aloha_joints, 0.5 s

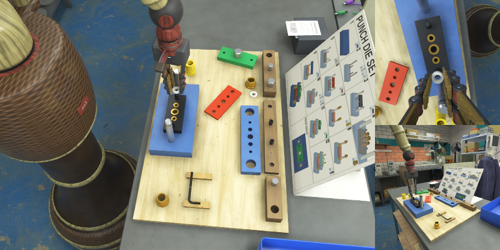R joints -17 10 54 96 0 20 -73, 458 134 988, 0 0 -100, -100 -1 0, 22. Torso joints 427. Base. Camera 713 -472 1774, -19 51 -84, 96 28 -5
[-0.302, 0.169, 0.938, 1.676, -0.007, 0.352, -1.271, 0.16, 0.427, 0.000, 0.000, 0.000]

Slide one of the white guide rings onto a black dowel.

[-0.301, 0.175, 0.943, 1.674, -0.005, 0.339, -1.273, 0.09, 0.427, 0.000, 0.000, 0.000]
